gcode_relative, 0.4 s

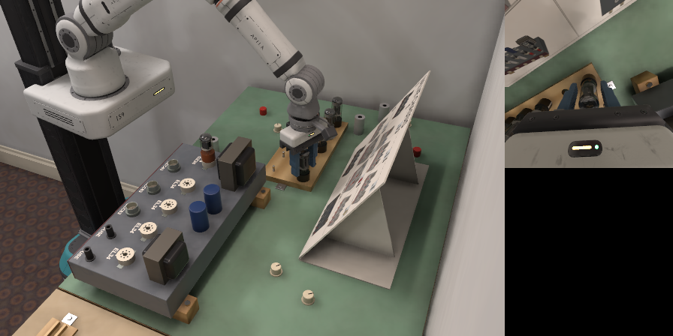R 684 66 55, 0 0 -100, -29 -96 0, 44. Base. Camera 1132 -745 795, -47 63 -62, 83 56 -6

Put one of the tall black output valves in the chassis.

G91 G1 X0.0 Y-0.1 Z-3.6
